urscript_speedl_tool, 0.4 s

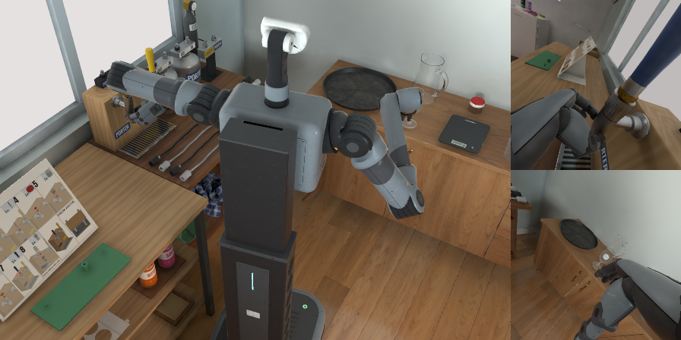R 508 1184 1491, 0 100 0, 32 0 95, 96, tips 17 -13 122, 29 106 123, 6 107 125, -18 107 121. L -482 1211 1605, -77 51 38, 36 -15 92, 9, tips 16 -28 123, 25 -62 125, 6 -45 63, -13 -42 57. Base. Camera 1395, 0 68 73, 100 1 0

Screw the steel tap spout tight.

speedl(in_tool([0.000, 0.000, 0.000, 0.00, 0.00, 0.00]), a=5) # right
rq_move(0) # right
set_thumb([0.000, 0.000, 0.000]) # right
set_index([0.000, 0.000, 0.000]) # right
set_middle([0.000, 0.000, 0.000]) # right
set_ring([0.000, 0.000, 0.000]) # right
speedl(in_tool([-0.001, 0.001, -0.002, 0.10, 0.01, -0.07]), a=5) # left
rq_move(255) # left
set_thumb([-0.003, 0.019, 0.005]) # left
set_index([0.000, -0.023, 0.010]) # left
set_middle([0.000, 0.000, 0.000]) # left
set_ring([0.000, 0.000, 0.000]) # left
set_base([0.000, 0.000, 0.000])
